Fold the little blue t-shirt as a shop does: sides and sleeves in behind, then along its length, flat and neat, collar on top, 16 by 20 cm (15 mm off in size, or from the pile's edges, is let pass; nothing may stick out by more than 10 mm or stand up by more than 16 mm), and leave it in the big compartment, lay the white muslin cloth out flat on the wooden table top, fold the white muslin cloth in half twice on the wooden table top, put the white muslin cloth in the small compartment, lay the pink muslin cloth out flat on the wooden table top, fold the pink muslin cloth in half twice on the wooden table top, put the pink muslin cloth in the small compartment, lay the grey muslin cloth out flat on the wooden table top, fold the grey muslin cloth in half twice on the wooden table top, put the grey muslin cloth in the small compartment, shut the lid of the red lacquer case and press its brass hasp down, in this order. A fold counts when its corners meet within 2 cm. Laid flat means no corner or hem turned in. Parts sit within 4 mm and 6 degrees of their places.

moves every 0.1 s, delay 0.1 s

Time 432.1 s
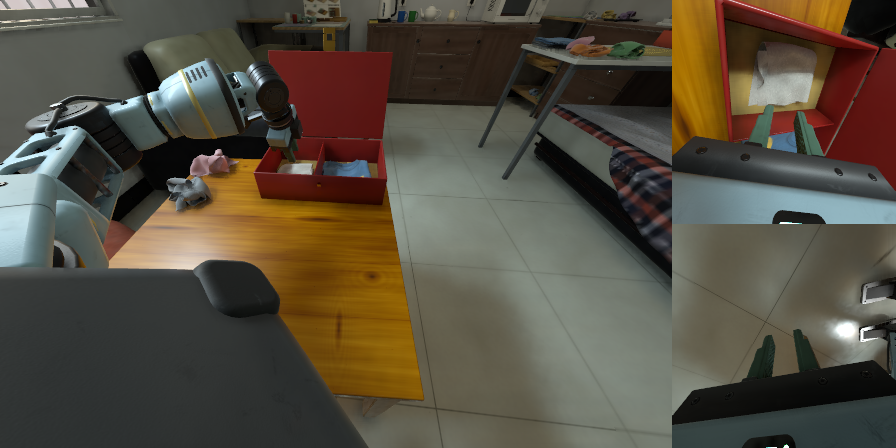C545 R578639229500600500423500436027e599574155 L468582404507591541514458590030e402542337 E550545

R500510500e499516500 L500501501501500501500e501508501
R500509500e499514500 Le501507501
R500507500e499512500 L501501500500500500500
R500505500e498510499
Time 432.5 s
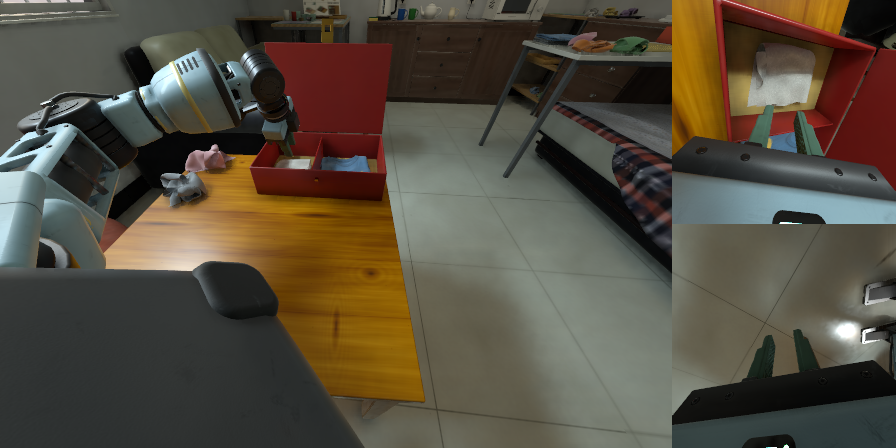C545 R577638228500600500423500436027e597576154 L467578403506591542514458589030e401541336 E550545

R500503500e498508499 L500501500
Re498505500
hold
hold
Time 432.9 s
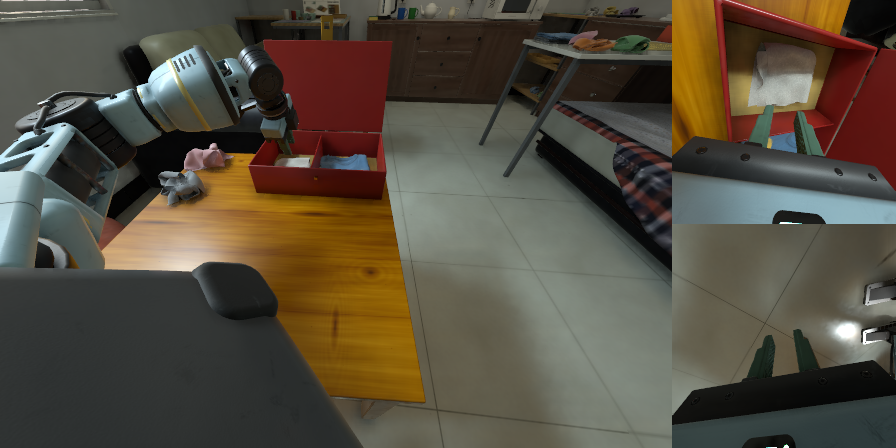C545 R577638228500600500423500436027e596578153 L467577403507591542514458589030e401541336 E550545

hold
L498501505498499500500
L495501511496499501503
L493501517494499501500
L490502521492499501503
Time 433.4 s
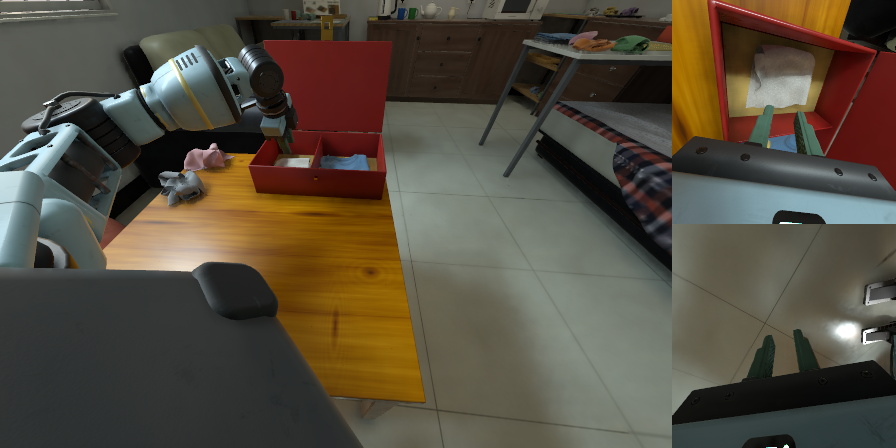C545 R577638228500600500423500436027e596578153 L465577406505592538513462591033e404541338 E550545

L490504522491499501500
L490506522491498502500
L490507520491498502500
L491508517491499502503
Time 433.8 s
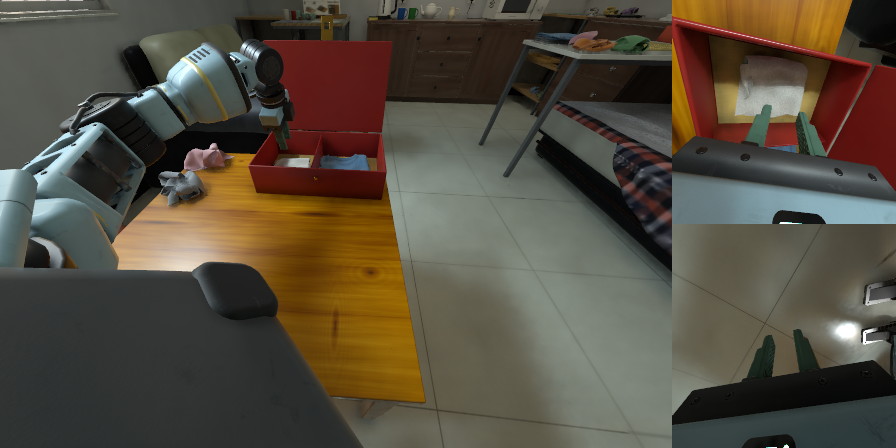C545 R577638228500600500423500436027e596578153 L461579416503597525512475596035e415543343 E550545

L493509515493499501500
L494512514494499501500
L493517512496499501500
L494521511496499501500
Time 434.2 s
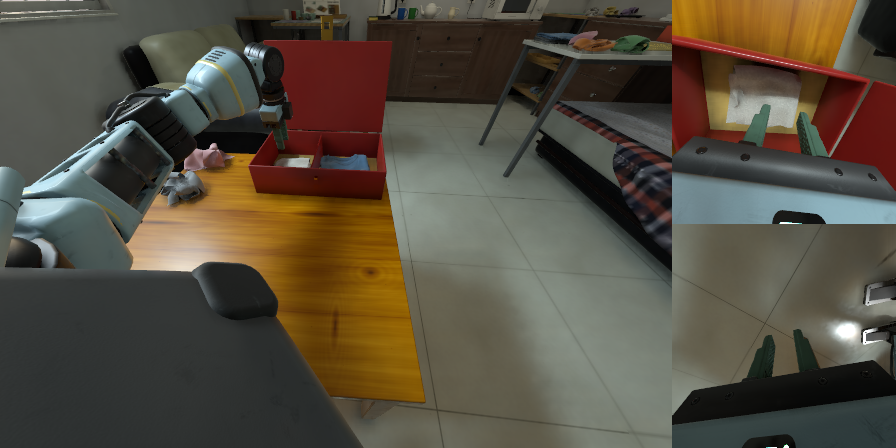C545 R577638228500600500423500436027e596578153 L458584422502599513511487598038e426543346 E550545

L495523510496499501500
L496523508497499501500
L497519505498499501500
L498513503499500500500
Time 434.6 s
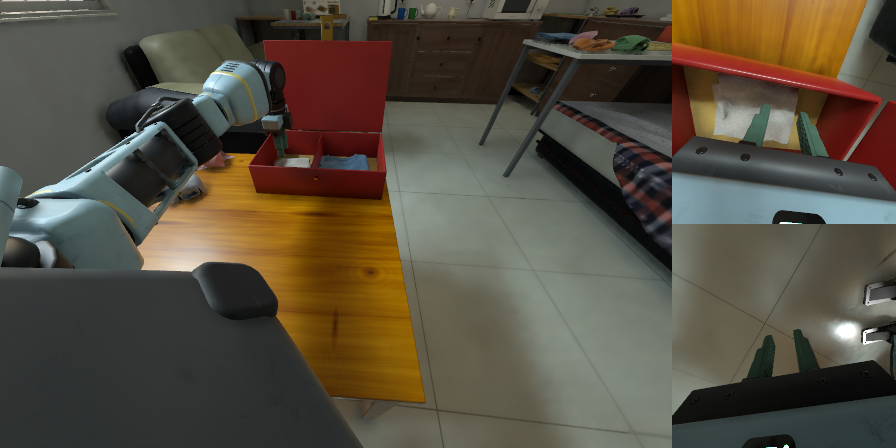C545 R577638228500600500423500436027e596578153 L455594425500600508510492599038e436545347 E550545

L499507501
hold
hold
hold
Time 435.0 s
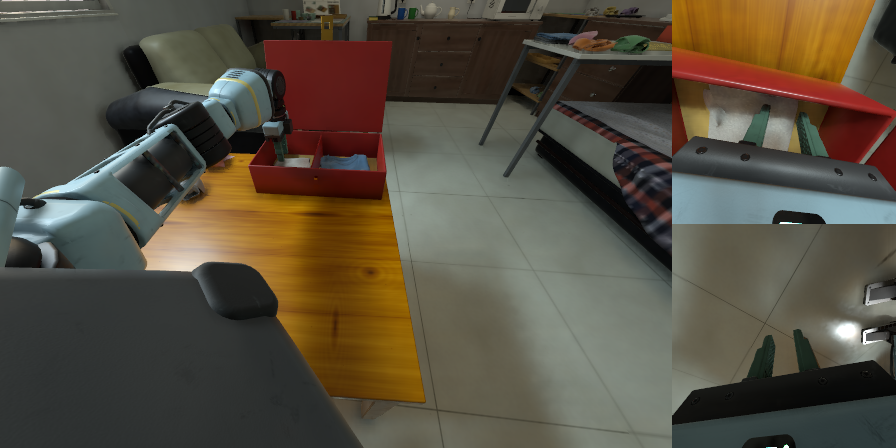C545 R577638228500600500423500436027e596578153 L455597426501600507510493599038e437545347 E550545

L500502499499500500500
L500504498
L500506496499500500500
L499508496498500500500
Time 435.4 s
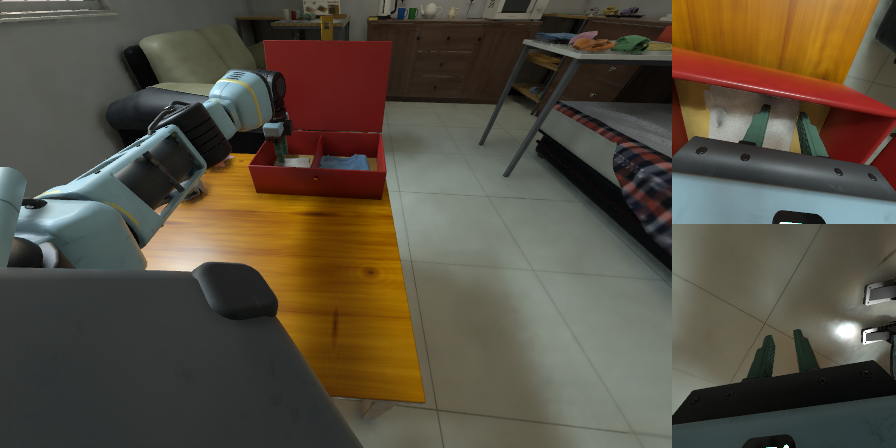C545 R577638228500600500423500436027e596578153 L455598425501600506510494599038e436546347 E550545

L499510496
L500511497498500500500
L499511498
L501510499
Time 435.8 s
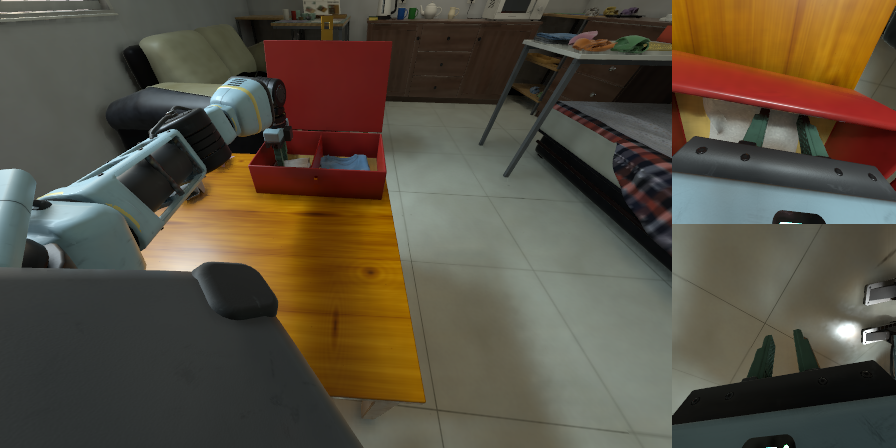C545 R577638228500600500423500436027e596578153 L455603424501600503510497599038e437548347 E550545

L500508499
L500506500
hold
hold
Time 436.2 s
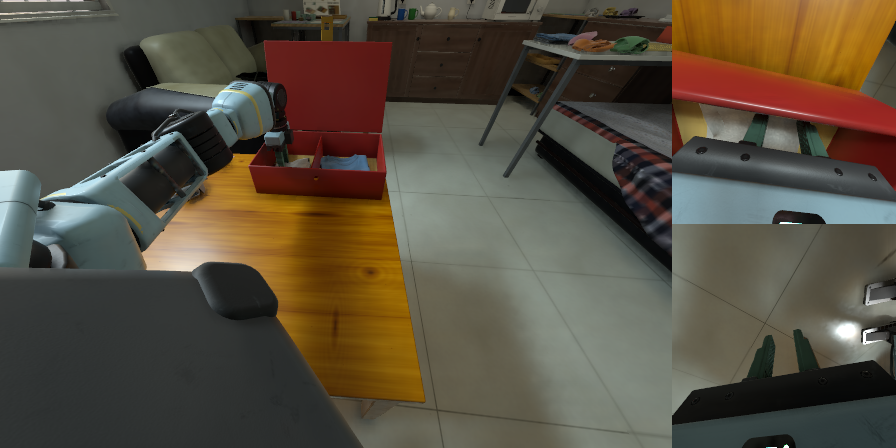C545 R577638228500600500423500436027e596578153 L455604424501600503510497599038e437548347 E550545

L499505500500500501493
L499504500500500501490
L500503500500500500490
L500503500500500500494
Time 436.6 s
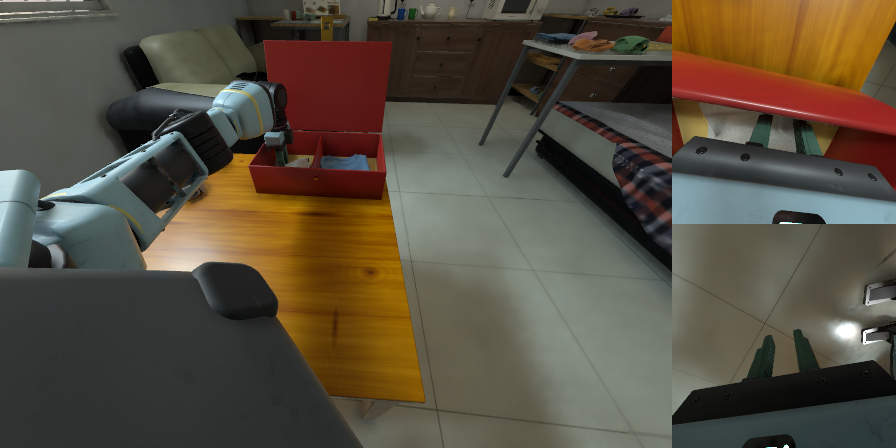C545 R577638228500600500423500436027e596578153 L455604423500600503510497599026e437548347 E550545

hold
hold
L499504500500500500490
L499504500500500500490
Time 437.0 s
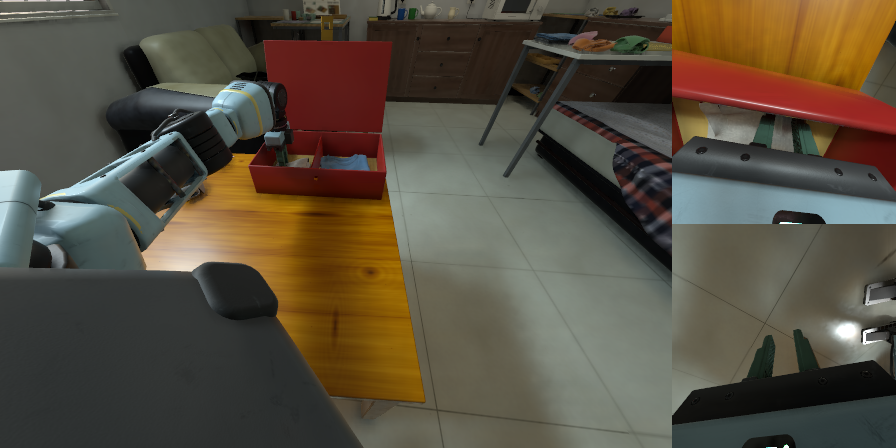C545 R577638228500600500423500436027e596578153 L455604423500600504510496599014e436549347 E550545

L499503500
L499503500500500500495
hold
L499503500499499500495
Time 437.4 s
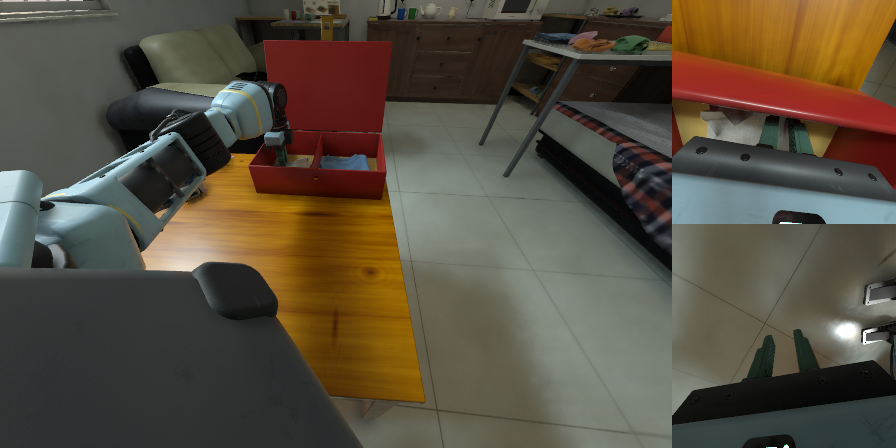C545 R577638228500600500423500436027e596578153 L455604424501600504510496599014e436549347 E550545

hold
L500503499500500501500
hold
hold
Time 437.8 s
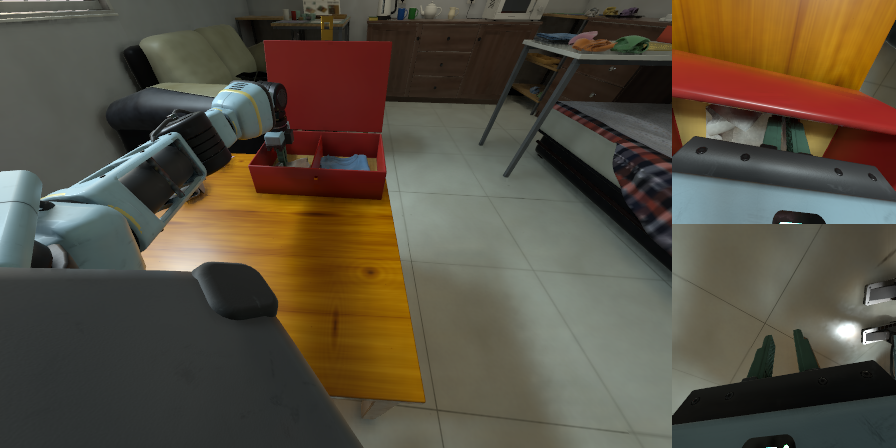C545 R577638228500600500423500436027e596578153 L455604424500600504510496599008e436549347 E550545

L499503500499500500500
L499503500499500500495
hold
hold
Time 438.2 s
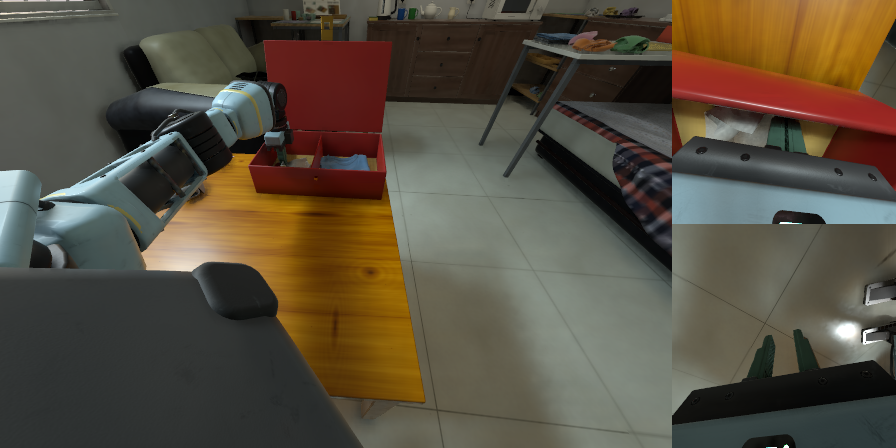C545 R577638228500600500423500436027e596578153 L455604424500600504510496599002e436549347 E550545

hold
hold
hold
hold
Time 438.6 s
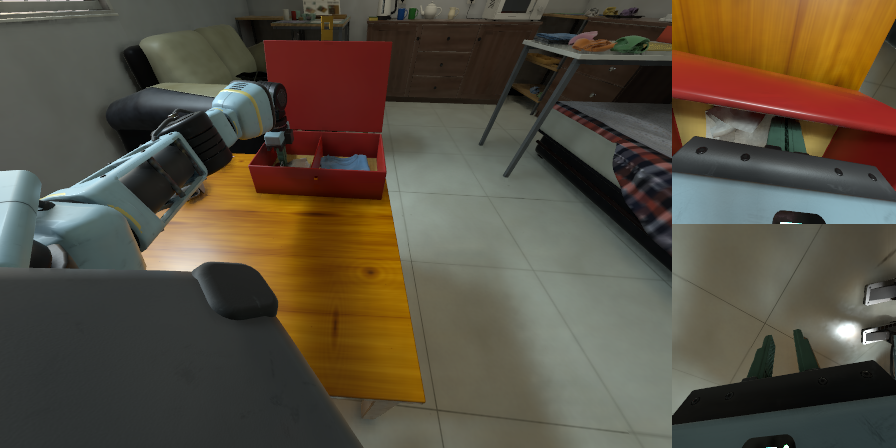C545 R577638228500600500423500436027e596578153 L455604424500600504510496599002e436549347 E550545

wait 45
L500501499
L501498498
L501494498
L502490498
L503487498
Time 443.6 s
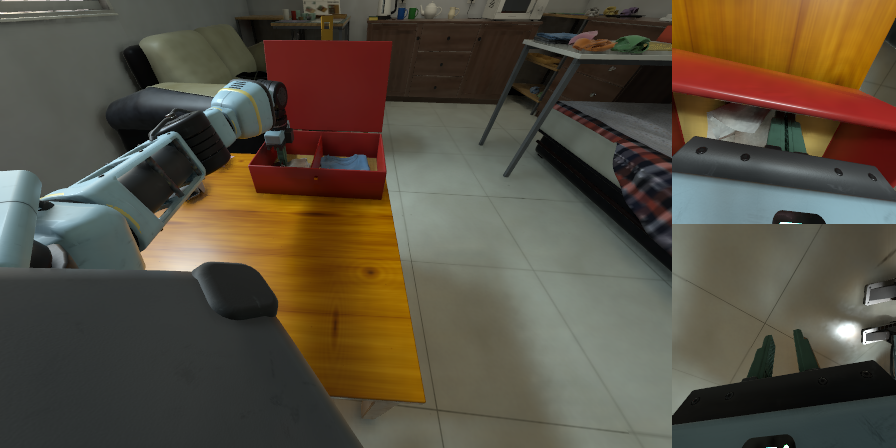C545 R577638228500600500423500436027e596578153 L455602423500600503510497599002e435548347 E550545

L504487497
L505488496
L505488496
L506488495
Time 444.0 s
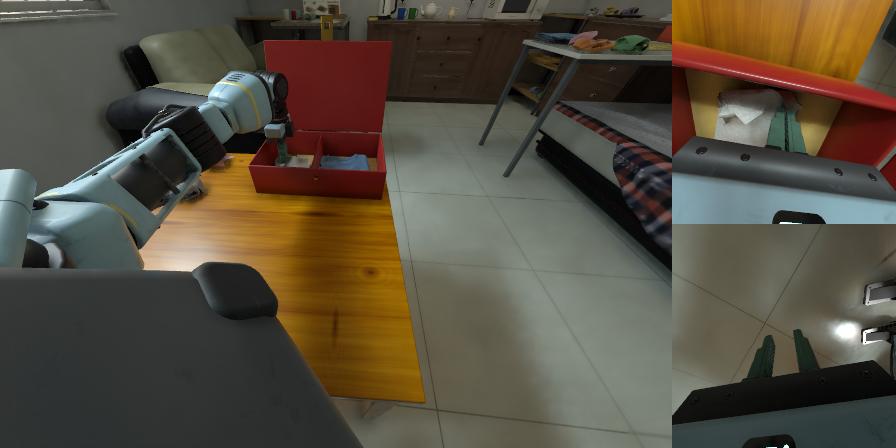C545 R577638228500600500423500436027e596578153 L457596422500600503510497599002e433546347 E550545

L507489495
L507490494e494494500
L507491494
L505493495
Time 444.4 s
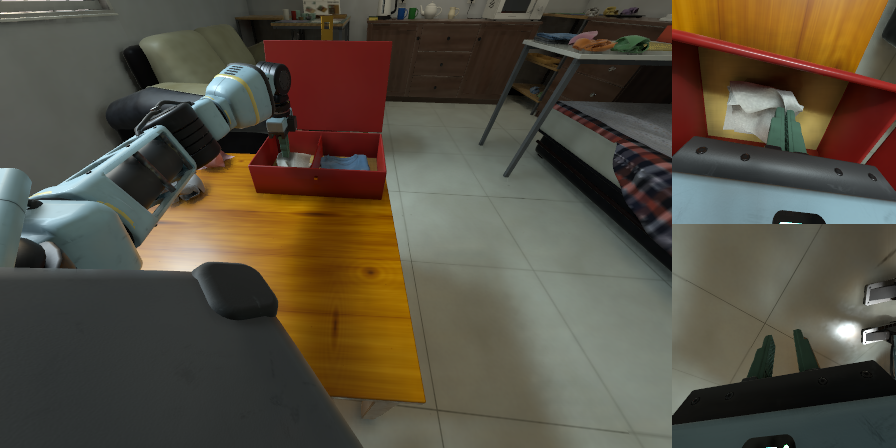C545 R577638228500600500423500436027e596578153 L460591419500600503510497599002e430544346 E550545

L504496497
L502498499
hold
hold
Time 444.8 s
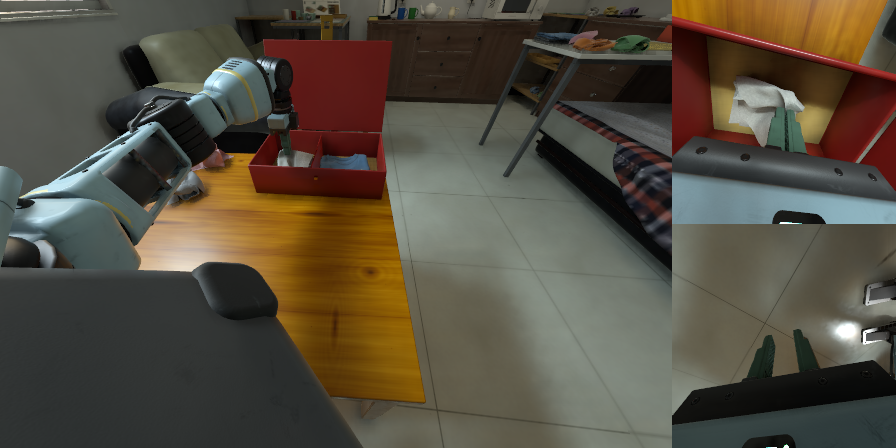C545 R577638228500600500423500436027e596578153 L461589418500600503510497599002e430544346 E550545

L500496499
L499492498501500500500
L498486498502500500500
L498482498503500500500
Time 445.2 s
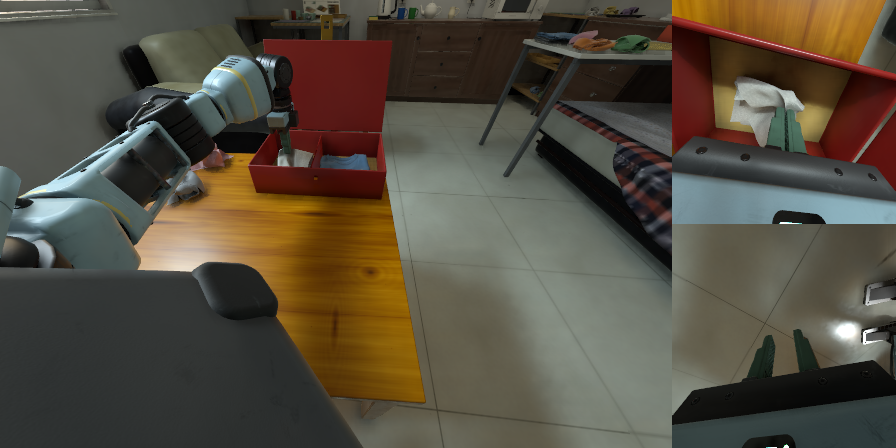C545 R577638228500600500423500436027e596578153 L461587418500600504510496599002e428543346 E550545

L498479497503500500500
L498479496503500500500
L498479495503500499500
L499478495503500499500
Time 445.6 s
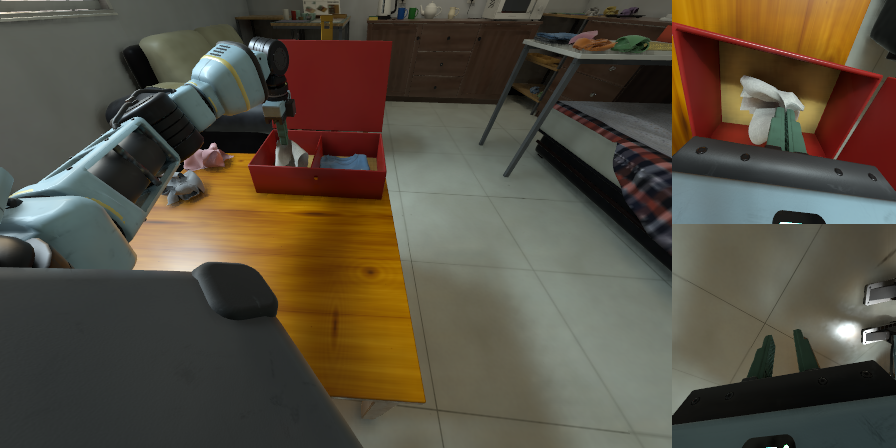C545 R577638228500600500423500436027e596578153 L460578416500600509510491599002e423541345 E550545

L499478495503500500500
L499479495503500500500
L499479495502500500500
L499479494502500500500
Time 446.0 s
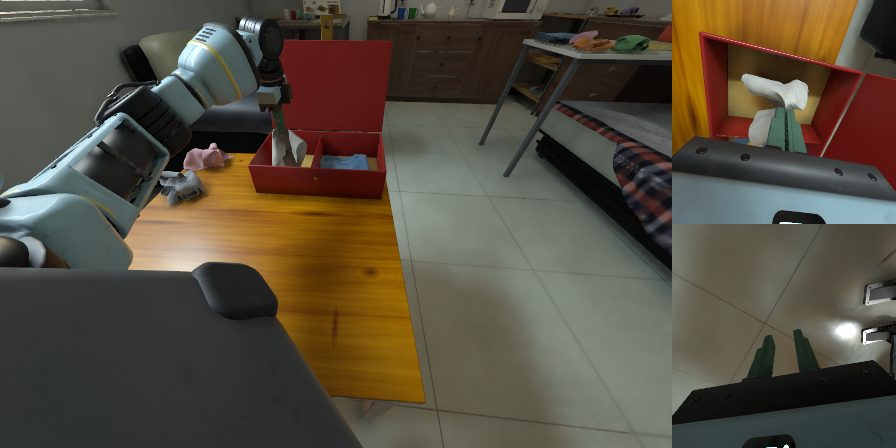C545 R577638228500600500423500436027e596578153 L460568414501599514510486599002e421539344 E550545

L500479493502500500500
L500479493
L500479493501500500500
L500480493502500500500
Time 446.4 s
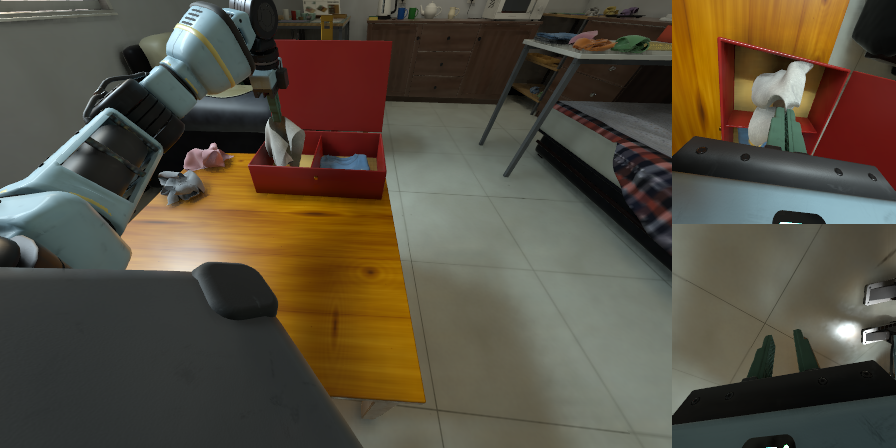C545 R577638228500600500423500436027e596578153 L460559411501599516510484598002e420536344 E550545

L499480492502500500500
L500480492502500500500
L500480492
L499482492501500500500e497491499
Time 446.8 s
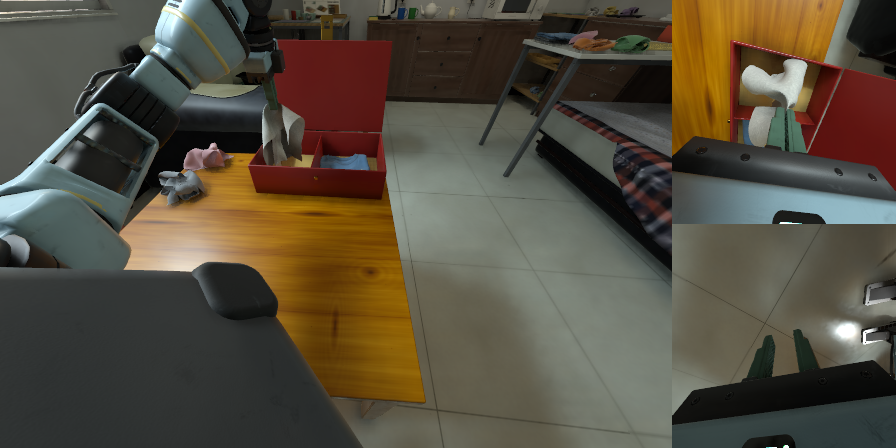C545 R577638228500600500423500436027e596578153 L460550408501598519510481598002e419534344 E550545

L499486494501500500500e498493499
L499490496501500500500
hold
hold
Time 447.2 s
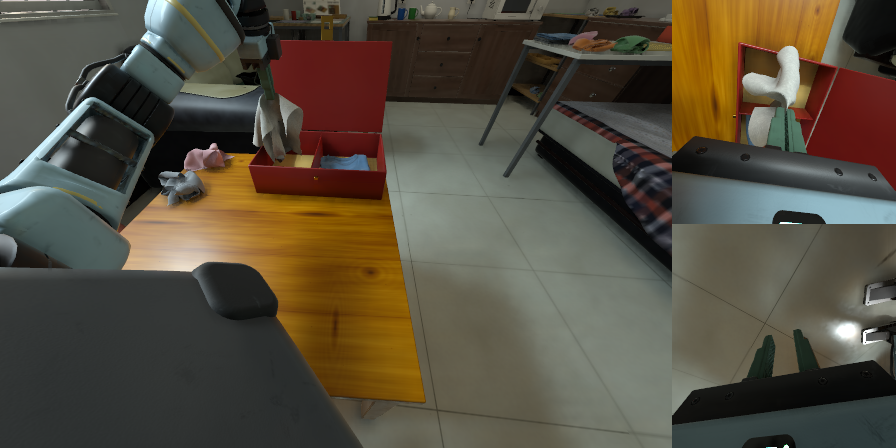C545 R577638228500600500423500436027e596578153 L459545405501598521510479597002e418533343 E550545

L500500500
hold
hold
hold
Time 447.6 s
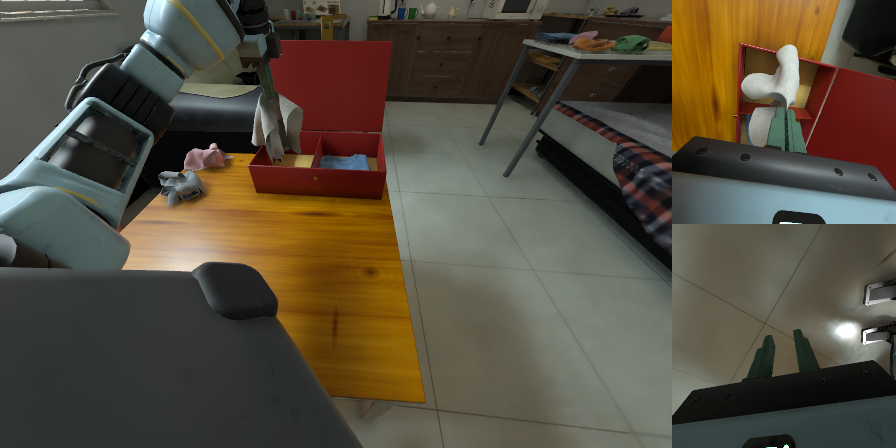C545 R577638228500600500423500436027e596578153 L459545405501598520510480597002e418533343 E550545

hold
hold
hold
hold
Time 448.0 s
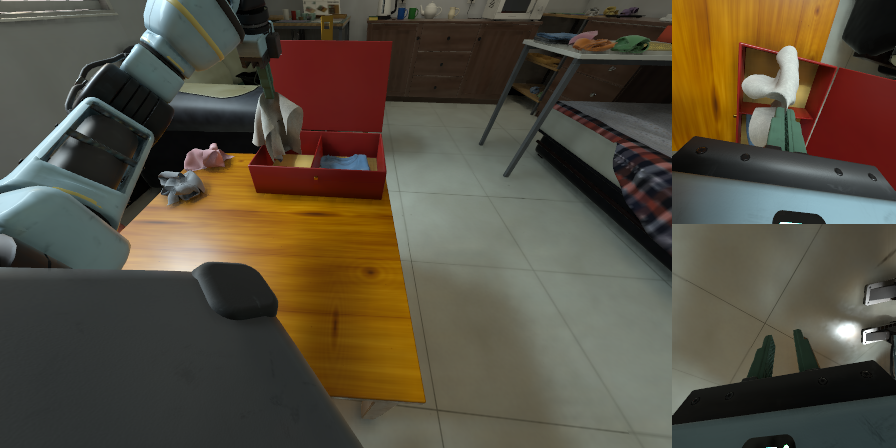C545 R577638228500600500423500436027e596578153 L459545405501598520510480597002e418533343 E550545

hold
hold
R500499500
R500498500
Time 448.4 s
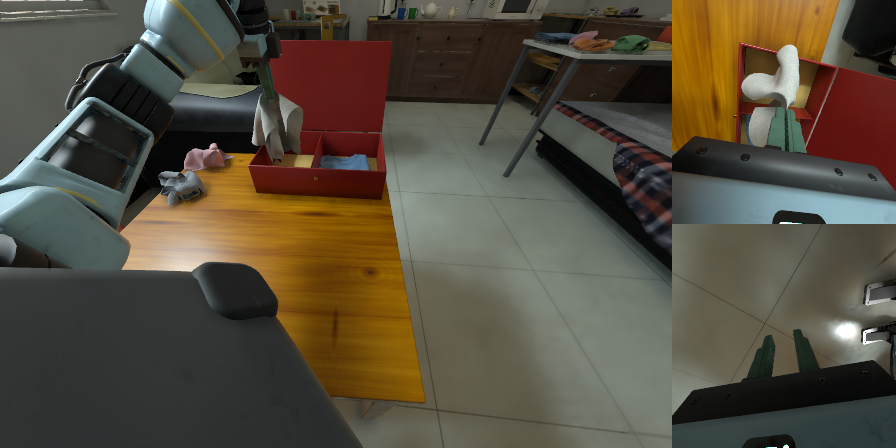C545 R577638228500600500423500436027e596578153 L459545405501598520510480597002e418533343 E550545

R500496500e496500499 Le497497499
R500493500e494499498 L501501500e496495498
R500491500e495495499 Le495494498
R500491500e496493499 Le495494498
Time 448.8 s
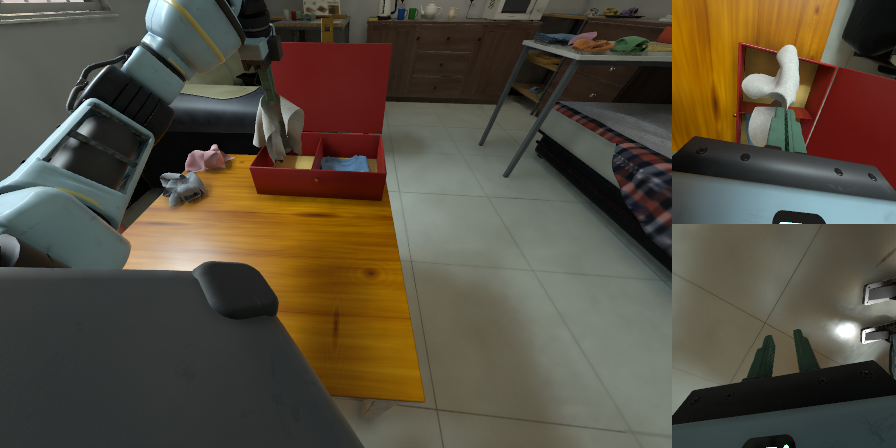C545 R578638228500600500423500436027e595579153 L460547406501598520510480597002e418534343 E550545

R500489500e496491499 Le495492497
R500488500e495490499 Le494490497
R500486500e495488499 L500501500e494489496
R500484500e495485499 Le494488496
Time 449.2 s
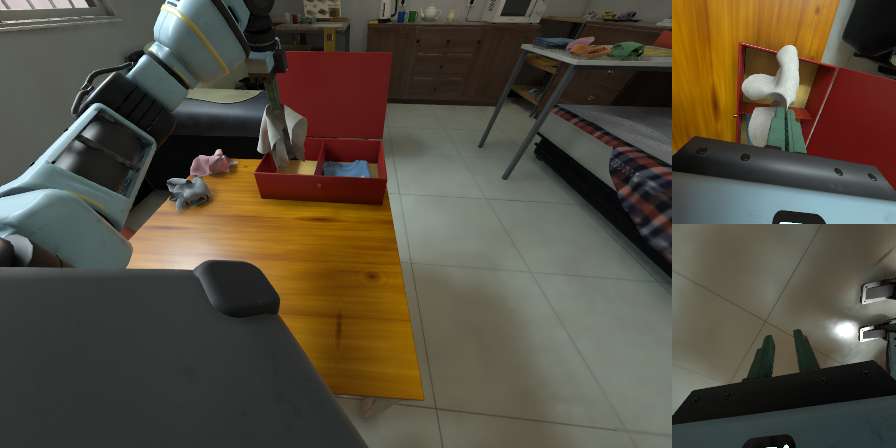C545 R579639230500600500423500437027e595581154 L462553407501598521510479597002e417535343 E550545

R500483500e495484499 Le494487496
R500482500e494482499 Le494485496
R500481500e494481499 Le494484496
R500480500e494480499 Le494483496
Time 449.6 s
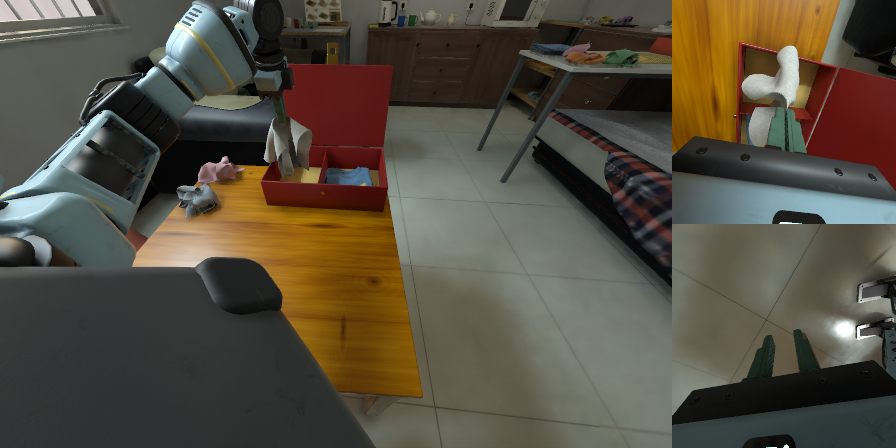C545 R582640232500600500423500436027e595582156 L464563409501598521509479597002e417538344 E550545

R501479500e494480498 Le494483496
R501478501e494479499 Le495482496
R500479500e494479499 Le495482496
R500478500e495479499 Le496482496
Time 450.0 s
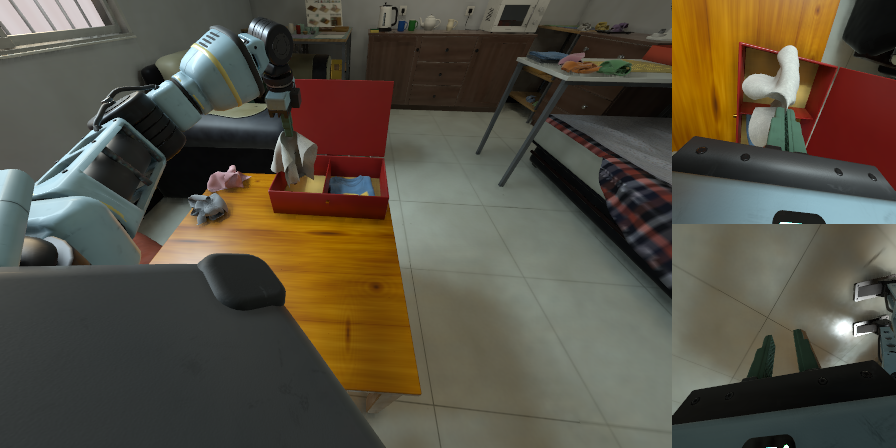C545 R585642234500600500423500436027e596584158 L467574412501598521509479597002e418541344 E550545

R500478500e495480499 Le497484497
R500478500e495480499 Le497484497
R500478500e496479499 Le497484497
R500477500e496479499 Le498484497
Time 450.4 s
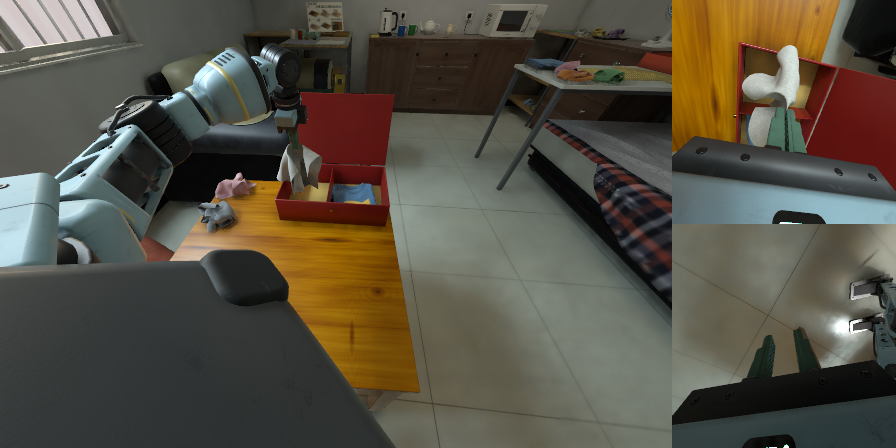C545 R588642237500600500423500437027e596585160 L470584414501598521509479597002e420544345 E550545

R500479500e495481499 Le499484497
R500480500e496481499 Le499484498
R500480500e497481499 L500500499e499485498
R500481500e496482499 Le499486498
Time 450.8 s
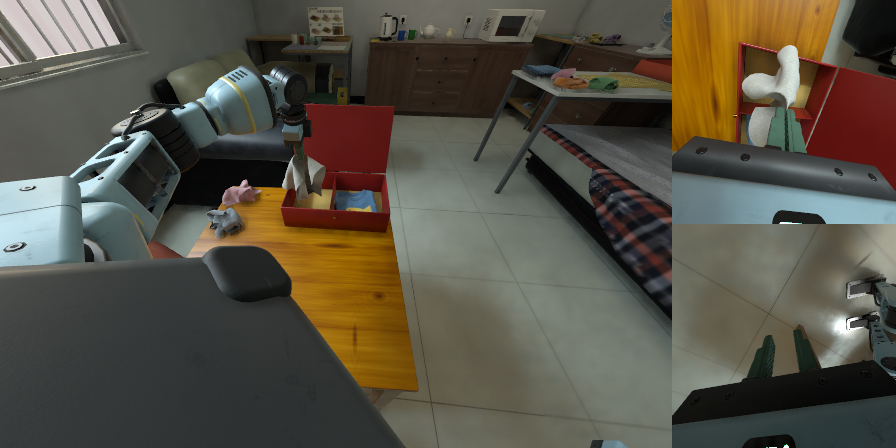C545 R590643239500600500423500436027e597586162 L472594416501598521509479597002e422547346 E550545

R500482500e496482499 Le500485498
R500482500e496482499 Le501485498
R500483500e496482499 Le501486498
R500484500e496483499 Le501486499
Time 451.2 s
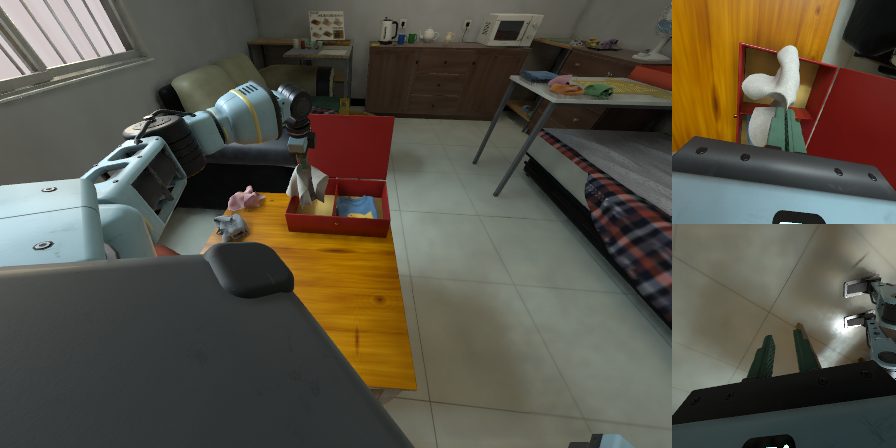C545 R592644240500600500423500436027e597588163 L474604418501598521509479597002e424550347 E550545

R499486500e497486500 L501499500e501488499
R499487500e498489500 Le501491499
R500489500e498491499 Le501493499
R500489500e498492499 Le501493499
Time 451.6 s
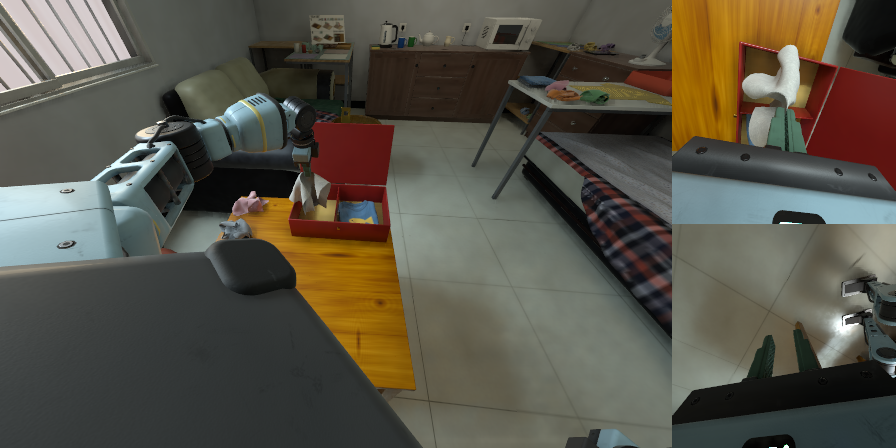C545 R593645241500600500423500436027e597589164 L476610419501598521509479597002e426553348 E550545

R500491500e498493500 Le501494499
R500493500e498495500 L500499500
R500495500
hold
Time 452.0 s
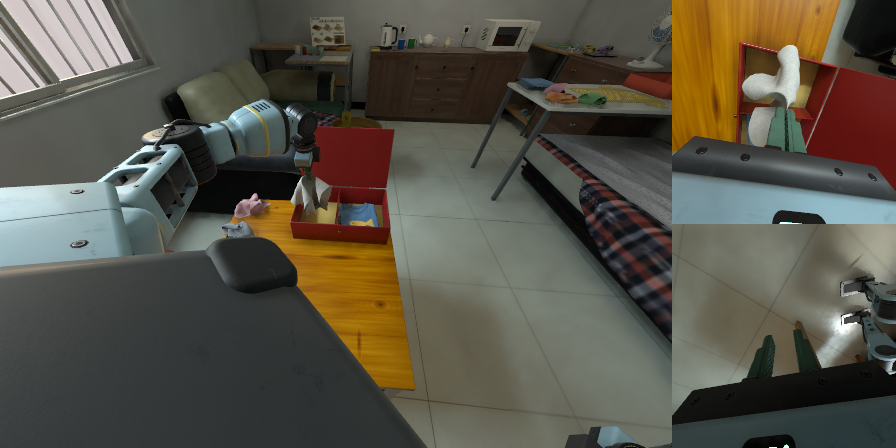C545 R594645242500600500423500436027e597591165 L476614420501598521509479597002e427554348 E550545

hold
hold
L500490500
L500481499501500499500
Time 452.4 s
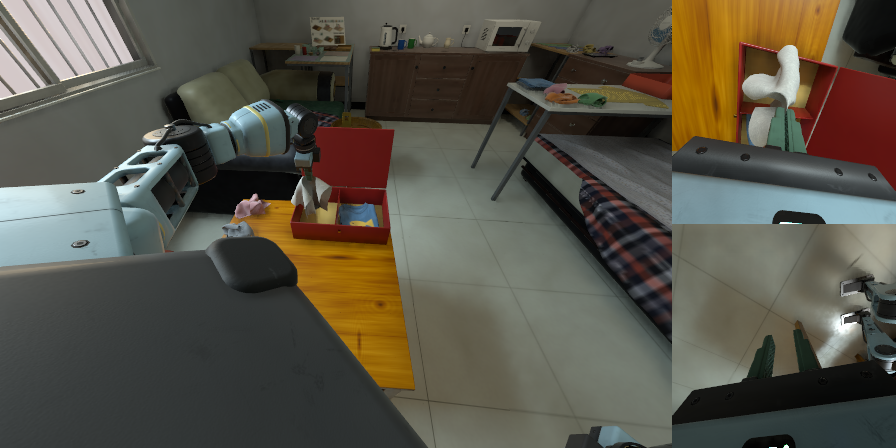C545 R594645242500600500423500436027e597591165 L476612419501598521509479597002e427554348 E550545

L499471496
L499464492501501500500
L499464488502501500500
L499469485
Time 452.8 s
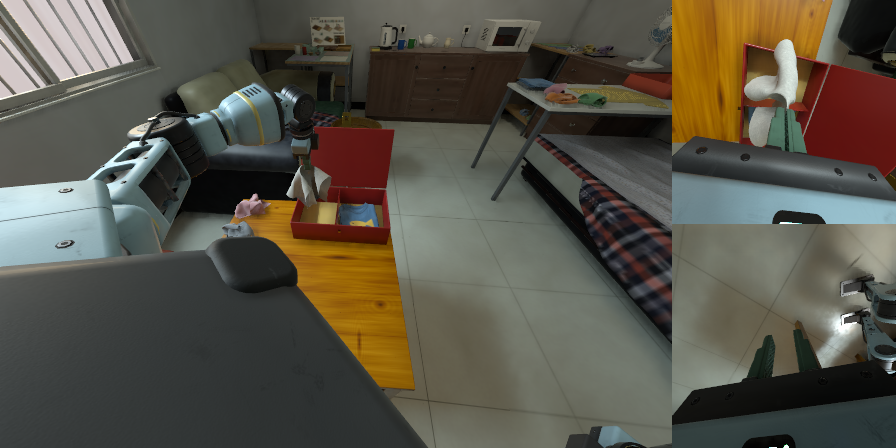C545 R594645242500600500423500437027e597591165 L476598416502597523510477597002e422550347 E550545

L498477482502500499500
L498485477502500499500
L498490469502500500500
L498491462
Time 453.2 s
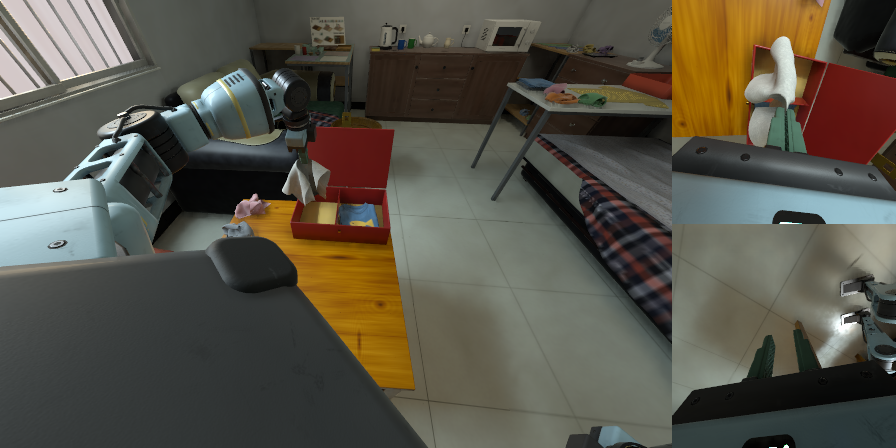C545 R594645242500600500423500437027e597591165 L475591406503596526510473596002e414547344 E550545

L497493458501500500500
L497495457502500500500
L497497458502500500500
L498499460502500500500
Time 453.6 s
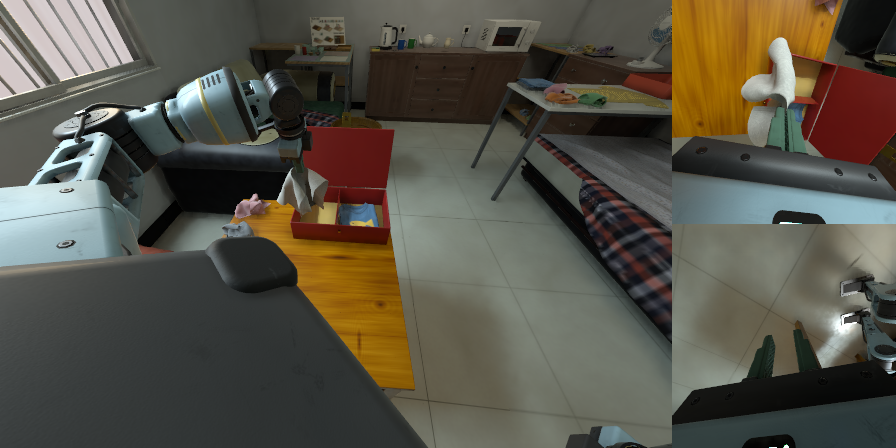C545 R594645242500600500423500437027e597591165 L474588387502595530510470595002e403545339 E550545

L498501461
L498502462501500499500
L498502464502500499500
L497502466
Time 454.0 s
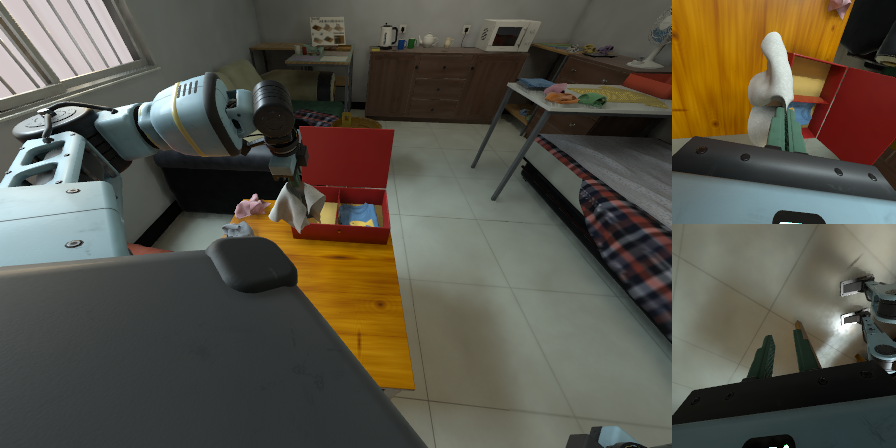C545 R594645242500600500423500437027e597591165 L473588371503594533510467594002e397542334 E550545

L498502473501500500500
L499502482
L500502491
L500501497
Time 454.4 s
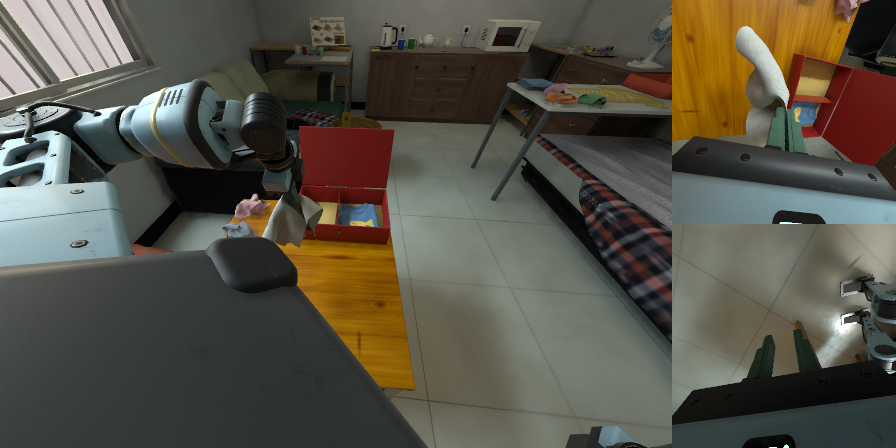C545 R594645242500600500423500437027e597591165 L473589362503594534509466593002e395542333 E550545

hold
hold
hold
L501500500
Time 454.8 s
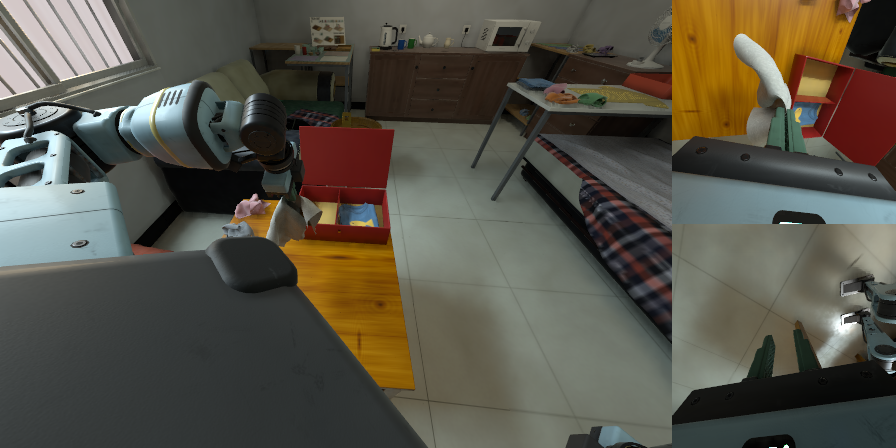C545 R594645242500600500423500437027e597591165 L473589362503594534510466594002e395542333 E550545

L502500500 B500500501
L503500500500501500500 B500500503
L504500500 B500500504
L505500500500501500500 B500500505
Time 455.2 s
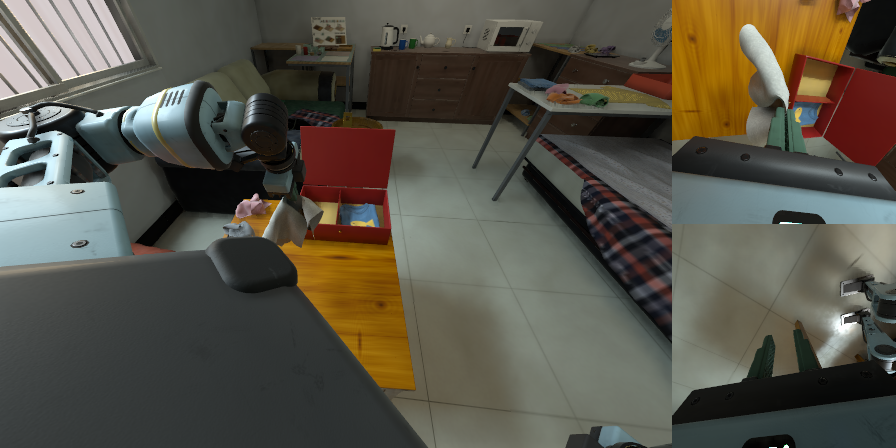C545 R594645242500600500423500436027e597591165 L474589362503594534510466593002e396542333 E550545

L507500501 B500500506
L508500500500502500500 B500500507
L509499500 B500500508
L510499500500502500500 B500500509
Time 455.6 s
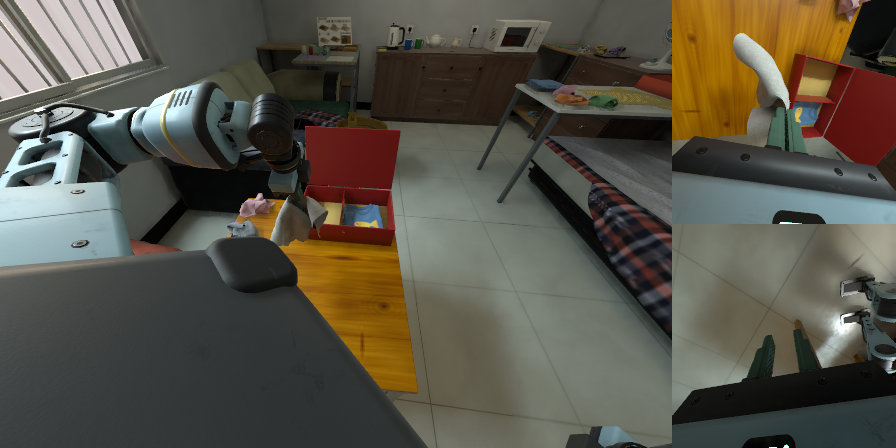C545 R594645242500600500423500436027e597591165 L477589362504594534512466593002e398543336 E550545

L511500500500502500500 B500500510
L512500500501502500500 B500499512
L514500500501502500500 B500499513
L515500499500503500500 B500500513
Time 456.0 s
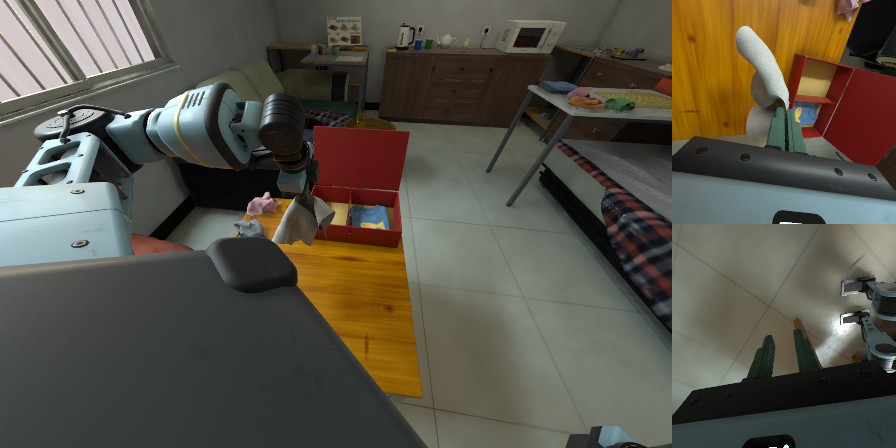C545 R594645242500600500423500437027e597591165 L483589362505594534515466593002e403545339 E550545

L515500499500503500500e513501508 B500500514
L516500499500503500500e513501508 B500500515
R500500500 L518500499500503500500e515500509 B500500517
L518500498500504500500e517502508 B500500517
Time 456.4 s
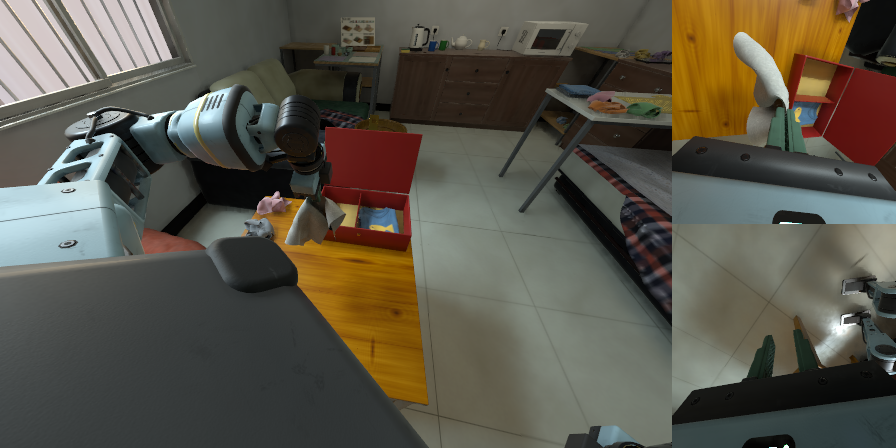C545 R594645242500600500423500436027e597591165 L490590362506594534520466592002e410546342 E550545

L519499498500504500500e517503508 B500500518
L520500497500504500500e518505508 B499499519
L521500497500504499500 B499499520
L521500497500504500500 B500500520
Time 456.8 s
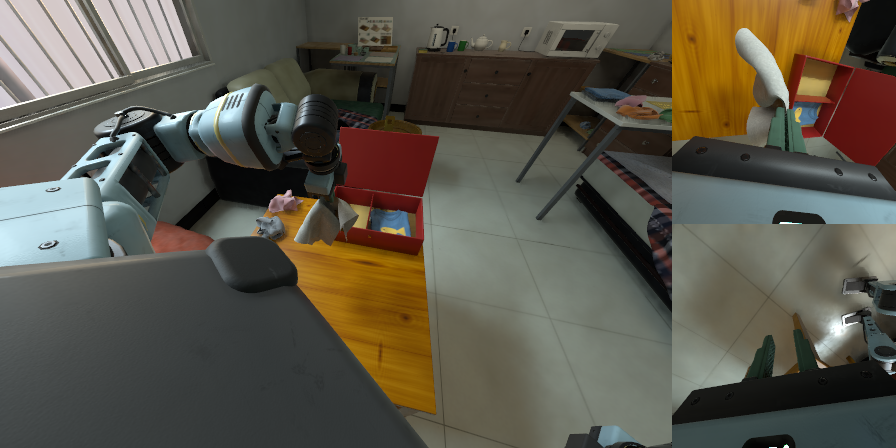C545 R594645242500600500423500436027e597591165 L499590360509594533526466591002e417548346 E550545

L521500497500504500500 B500500520
L523500497500504500500 B500500521
L523500495501504500500 B500500522
L524500494501505500500 B500499522
